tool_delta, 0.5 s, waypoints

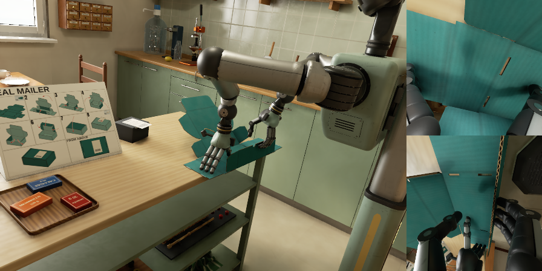R 295 476 1301, -37 93 6, 70 32 -64, 62, tips 0 -32 144, 23 48 147, 0 47 147, -23 45 147. L 130 561 1170, -2 100 -1, 49 2 87, 126, tips 0 103 125, 23 -102 129, 0 -102 128, -23 -102 128. Base. Camera 1380, 4 35 93, 99 -12 0

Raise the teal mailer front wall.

R502478512502505500494t500504500i500497500m500498500r500498500 L499497508504500501500t500492507i500500500m500499499r500500500 B500500500
